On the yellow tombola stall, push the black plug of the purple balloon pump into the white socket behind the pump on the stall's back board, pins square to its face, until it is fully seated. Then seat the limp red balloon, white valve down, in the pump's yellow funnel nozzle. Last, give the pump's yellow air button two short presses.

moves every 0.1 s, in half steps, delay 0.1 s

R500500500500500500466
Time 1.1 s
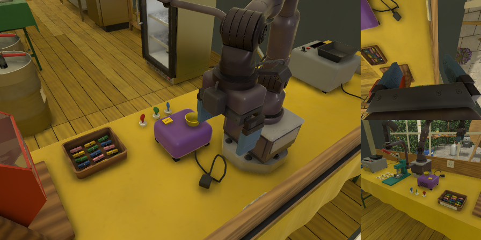C539 R521583340500600500559500419094e559530405

R500512506500512502500
R499530514500530504500
R497550522500548506500
R497568530500564508500
R500576534500574510500
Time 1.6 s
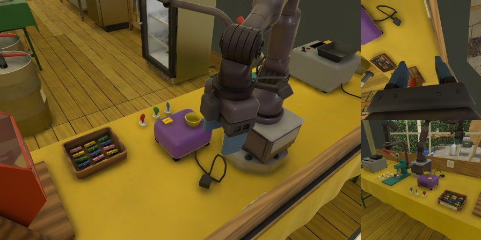C539 R521593345496600501527502404060e561529407

R500578534502578510500
R498578534502578510500
R498580534502578510500
R499578532504578508500
R501576530504576508500
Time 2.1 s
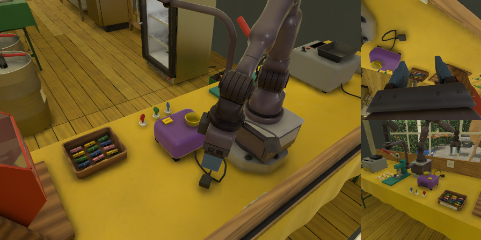C539 R520615354490599510455504411060e561530404

R501578528506576508500
R499578528506576508500
R501576528506574508500
R503574526506574506500
R503574522508574504500
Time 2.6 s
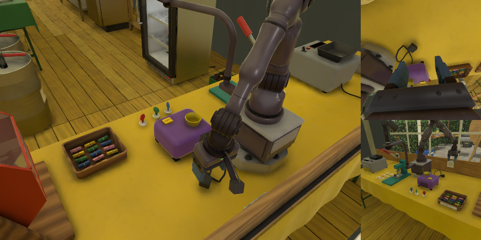C539 R521637362495597522407503463060e557536391

R503574522508574504500
R503572520508572504500
R503570518508568504500
R501560514508558502500
R503546512506546502500
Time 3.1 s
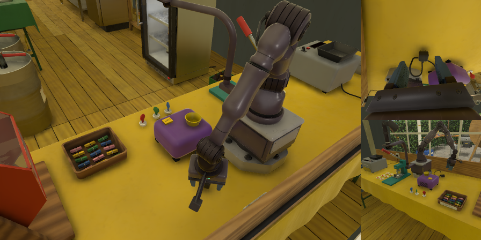C539 R522656367509595529404501527060e551547377

R502526508504528502500
R500510502500510500500
hold
R500500500500500500500
hold
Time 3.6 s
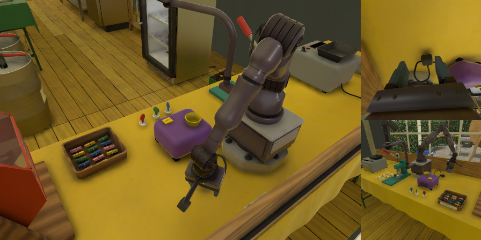C539 R522660368513595529408500540060e549550375

hold
R496520508
R495540520
R497548532
R504546540500502500500
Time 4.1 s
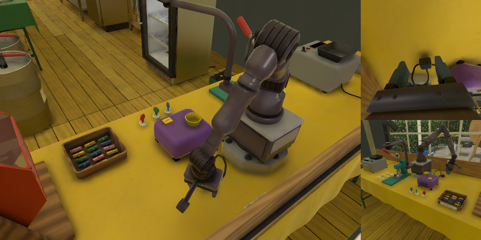C539 R521667372513595529408500540060e546554373

R510532542
R512516538
R514508533
R513506527
R507504516
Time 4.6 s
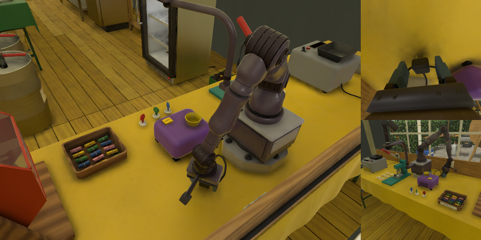C539 R524672382513595529409500541060e543555374

hold
R500500502
hold
hold
hold
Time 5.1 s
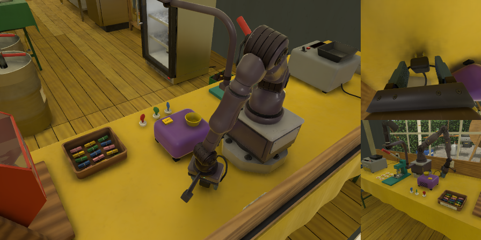C539 R524672382513595529409500541060e542555374

R500500500500500500460
R500500500500500500460
R500500500500500500460
R500500500500500500464
hold
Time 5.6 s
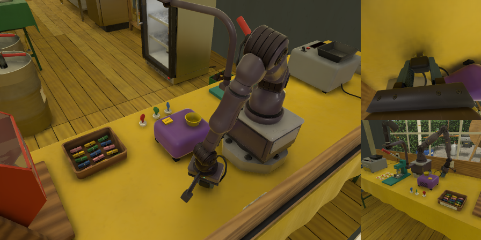C539 R524672382513595529409500541035e542555374

hold
R502486498
R504464494
R505450488494496498500
R509446484484490497500
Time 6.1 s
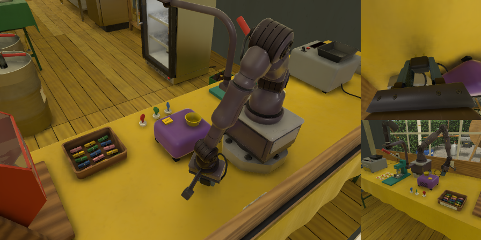C539 R525666381513595527408501539035e546550377

R511458479474484497500
R511478477470482497500
R511490479470484495500
R509492480470484495500
R509492480468482497500
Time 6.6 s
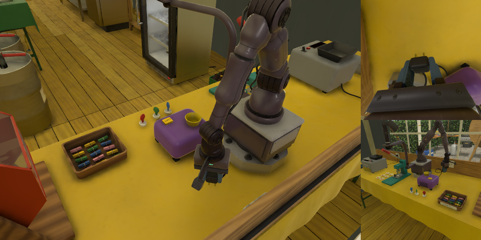C539 R528659375513599502403513523035e543541391

R511492479468482497500
R511492479470482495500
R509490480470482495500
R509490480468482495500
R511490479468482495500
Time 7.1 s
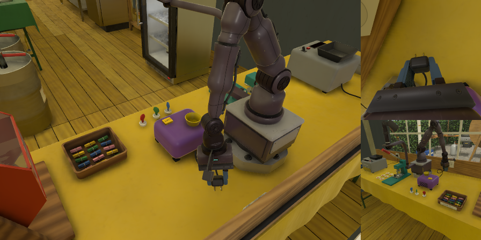C539 R531657370518595476402519501035e532540406

R511490479468482497500
R511490479468482497500
R511490479468482495500
R511488481468482495500
R511488481468482495500
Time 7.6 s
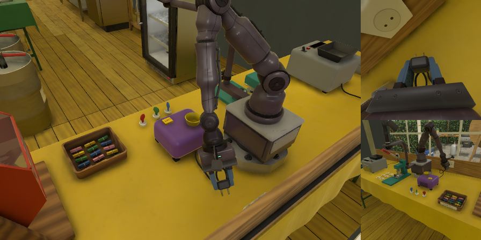C539 R534654364527584453404519478035e517549426

R511488481468484495500
R511488479468484495500
R511488481468482497500e466564556
R513488481468482497500e470566551
R513488481468484495500e474568545
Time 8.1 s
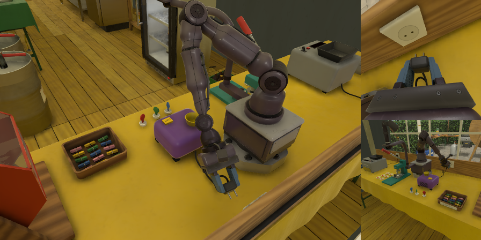C539 R537651359539566435410512457035e508565442

R511488483468482495500e480568539
R511488483470482495500e483566533
R511490485474486497500e487560525
R509492488478488497500e491548516
R506494494486492499500e494530510
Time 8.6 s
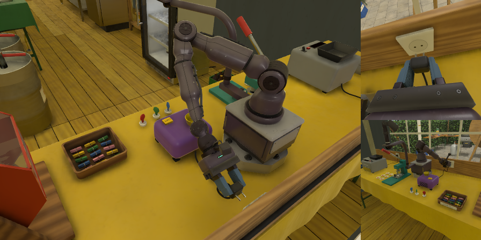C539 R540648355551546428418501443035e503581450

Re498514504
R502498498498500498500
R500500498
hold
R500500500
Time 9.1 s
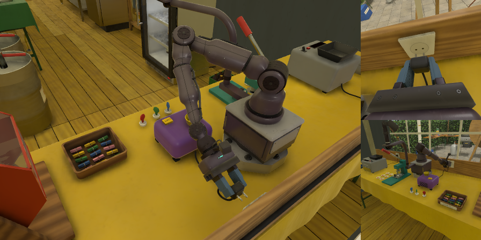C539 R540648355552544427419500442035e503583450

hold
hold
R508512494496500498500
R513524487494500496500
R513520483
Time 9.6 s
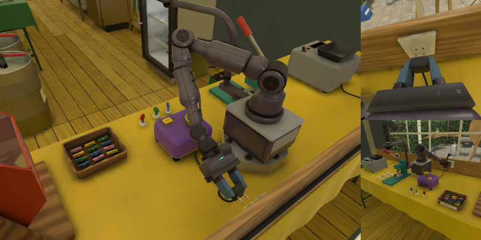C539 R542650353553542426419500442035e502588450

R511510483498500498500
R511502485
R507500488
R506500490
R508500492
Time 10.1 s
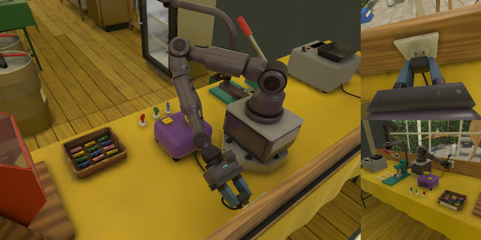C539 R544652350553541426419500442035e500592447

R508498492
R508500490
R509500488
R511500485
R513500483
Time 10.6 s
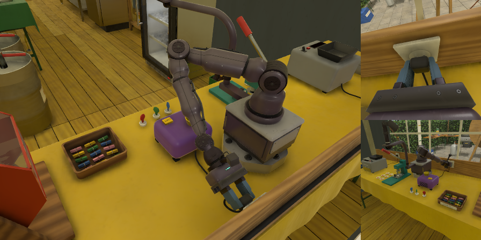C539 R546652347553541426419500442035e499593444

R511500485
R513500483
R515500479
R515500479
R513500483
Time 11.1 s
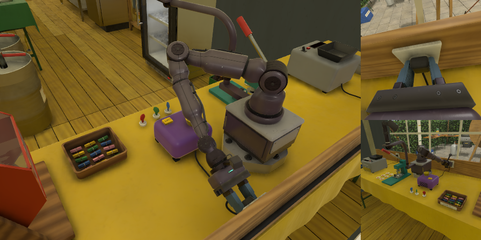C539 R547652346553541426419500442035e499593443

hold
hold
hold
R510500490
R506500496
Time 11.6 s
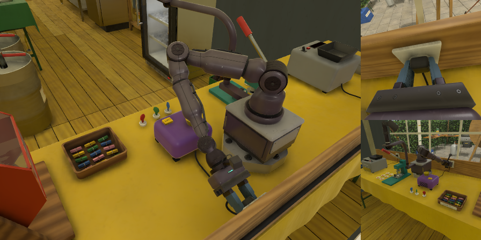C539 R547652346553541426419500442035e499593443

R502500498
R500500502500500500521
hold
hold
hold
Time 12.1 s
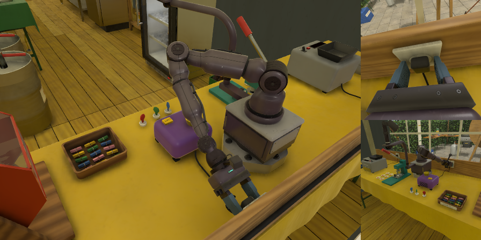C539 R547652346553541426419500442056e499593443

R496498504
R485488519504502500500
R472474537508506500482
R456466556514512501500
R447466568520516501500
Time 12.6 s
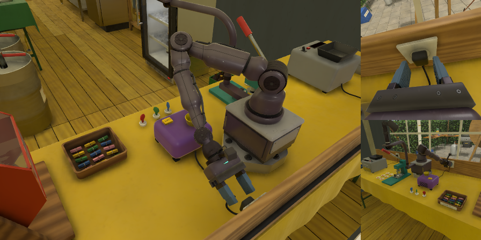C539 R541647354549546426416503446038e503581450

R449472566522518501500e559372513
R455480558522518501500e565366477
R453480558524520503500e572376463
R447480564526520503500e582386454
R443480571528522503500e587400442
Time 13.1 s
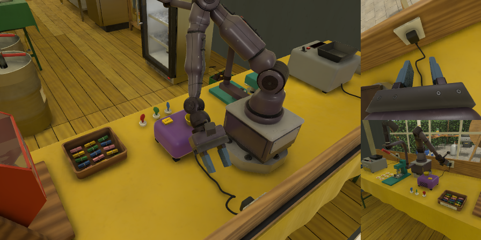C539 R527640372535563431408512464038e523548446

R439480575530524503500e581420436
R437482579530524503500e569442441
R436486581528524501500e550462450
R434490585528524501500e533480467
R432494589530522503500
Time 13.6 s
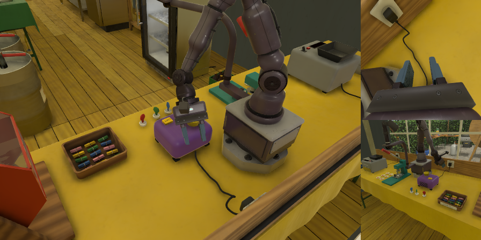C539 R510636394520580444402517490038e539533433

R430498589530522503500
R430504591528522503500
R432506591526520503500
R432506591526520503500
R432508591528520503500
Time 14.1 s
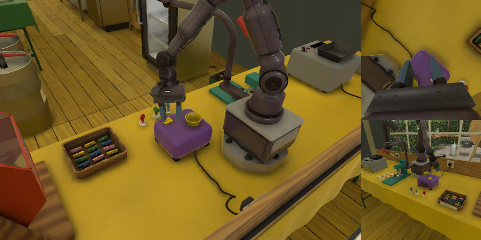C539 R492636419508593463402514514038e537534434

R432508591528522501500
R432510591526522501500
R432516593526520503500
R434528589526518503500
R440546581524518503500
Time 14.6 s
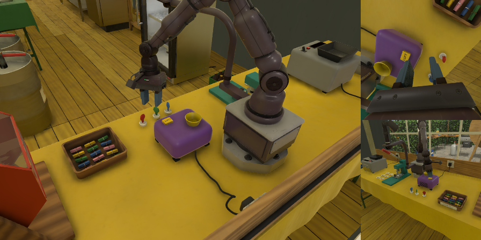C539 R474640443502599485407507535038e526542435

R449564570522516503500e443554513
R458582556518512501500
R470584541512508501500
R481572527508506502500
R489550515
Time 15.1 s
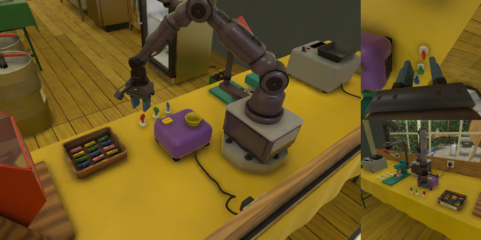C539 R464659457501600499411501546038e512557438

R494524504
hold
hold
R500500500502500500500
hold
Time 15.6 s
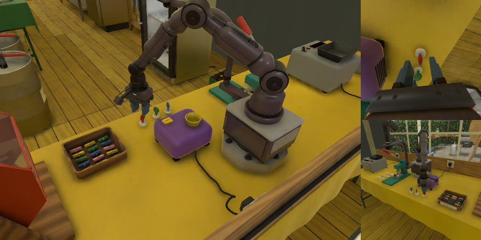C539 R463662458500600500411500546038e511559438

hold
R504516504500502500500
R508532506500504500500
R508536504500504500500
R504530502
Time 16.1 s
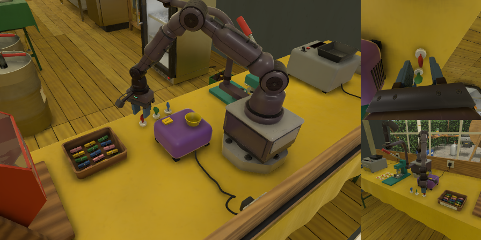C539 R464667459500600500413500548038e509562439

R502526502
R500522502
R500514500
hold
hold
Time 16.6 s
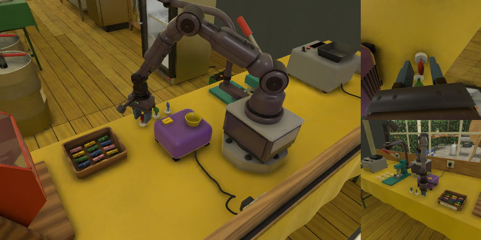C539 R465672459500600500413500549038e507565440

R500500500500500500462
hold
hold
hold
hold
